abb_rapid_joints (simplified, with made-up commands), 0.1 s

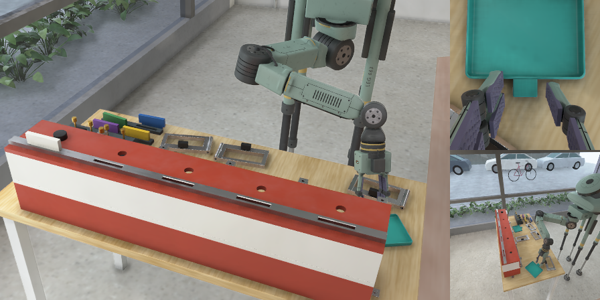R joints 37 98 -96 123 -109 69 -113, 691 204 793, 38 17 -91, 40 -91 0, 46. Torso joints 610. Base. Camera 1817 121 1679, -79 -24 -56, -30 95 2
MoveAbsJ [37.3,98.3,-96.3,122.9,-109.0,69.3,-112.9], v10, fine, tool0;
g_MoveTo 46.1;
Set_torso [609.6];
Set_base [0.0,0.0,0.0];

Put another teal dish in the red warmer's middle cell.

MoveAbsJ [37.1,97.7,-97.3,122.8,-110.1,68.9,-112.6], v80, fine, tool0;
g_MoveTo 18.1;
Set_base [0.0,-0.2,0.0];
